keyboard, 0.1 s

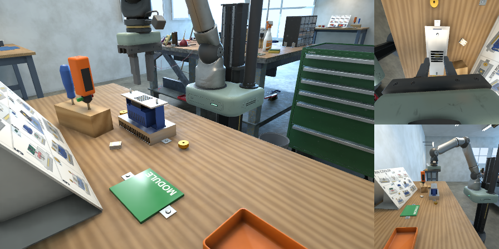R -124 154 640, 0 100 0, -66 0 -75, 36. Base. Camera 321, -1 42 91, 100 2 0

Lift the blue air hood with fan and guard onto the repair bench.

> a2 f7 w2 e1
